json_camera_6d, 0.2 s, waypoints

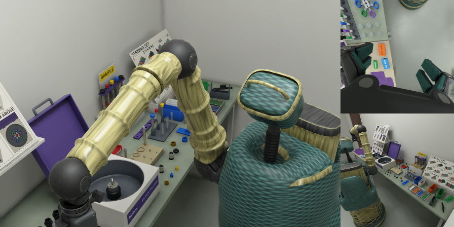R -205 334 962, 2 86 52, 67 37 -64, 112. Base. Camera 1922, -2 -86 -52
{"arm": {"position": [-0.205, 0.334, 0.962], "rotation": [0.744, -0.358, 0.564, 0.667, 0.372, -0.645], "gripper": 0.112}, "base": [0.000, 0.000, 0.000]}

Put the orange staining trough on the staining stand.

{"arm": {"position": [-0.205, 0.335, 0.962], "rotation": [0.744, -0.358, 0.564, 0.667, 0.372, -0.645], "gripper": 0.112}, "base": [0.000, 0.000, -0.071]}
